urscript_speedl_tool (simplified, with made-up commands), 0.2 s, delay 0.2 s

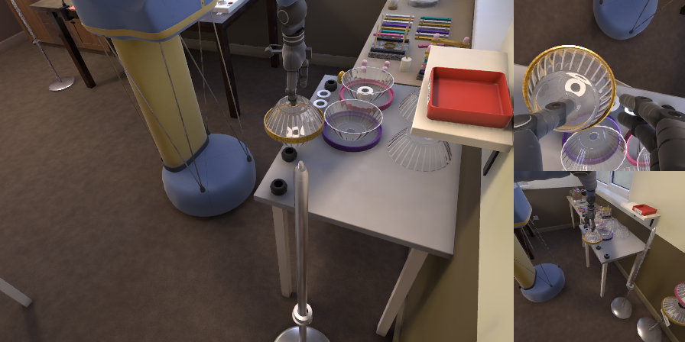R 68 597 935, 4 99 13, 27 -13 95, 67, tips 0 -50 177, 15 40 178, -15 40 178. Base. Camera 1500, -7 71 70, 99 10 0

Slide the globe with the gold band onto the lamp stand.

speedl(in_tool([0.000, 0.004, -0.023, 0.00, 0.00, 0.00]), a=5)
rq_move(154)
set_thumb([0.000, 0.005, 0.000])
set_index([0.000, 0.000, 0.000])
set_middle([0.000, 0.000, 0.000])
set_base([0.000, 0.000, 0.00])
